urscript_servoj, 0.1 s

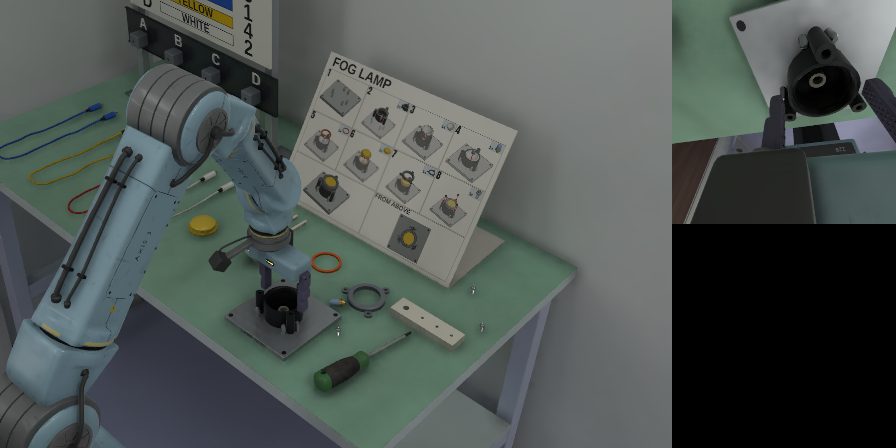R joints -2 34 11 111 -22 43 7, 527 77 858, -1 -1 -100, 1 -100 1, 72. Torso joints 460. Base. Camera -241 -696 1807, 62 51 -60, 66 -75 5
servoj([-0.0279, 0.5871, 0.1863, 1.9328, -0.3798, 0.7555, 0.1279])
rq_move(0)
set_torso([0.460])
set_base([0.000, 0.000, 0.0000])

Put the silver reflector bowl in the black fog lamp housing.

servoj([-0.0689, 0.5941, 0.1952, 1.8575, -0.3961, 0.8373, 0.1143])
